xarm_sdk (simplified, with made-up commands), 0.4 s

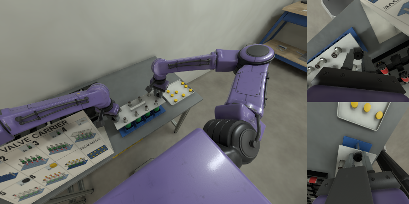R 444 -293 130, 0 0 -100, -88 -48 0, 27. L 441 -1 130, 0 0 -100, 69 72 0, 26. Base. Head -33 56. Camera 111 -39 668, 47 -30 -83, -54 -84 0
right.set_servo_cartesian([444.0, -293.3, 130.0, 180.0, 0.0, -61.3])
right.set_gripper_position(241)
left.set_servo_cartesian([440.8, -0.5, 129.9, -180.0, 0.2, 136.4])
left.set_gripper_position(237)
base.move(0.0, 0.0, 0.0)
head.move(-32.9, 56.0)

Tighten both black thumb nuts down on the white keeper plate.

right.set_servo_cartesian([443.8, -294.3, 129.7, 179.9, 0.0, -102.2])
right.set_gripper_position(0)
left.set_servo_cartesian([440.2, 1.8, 128.7, -179.7, -0.2, 95.3])
left.set_gripper_position(3)
base.move(-0.1, 0.0, 0.0)
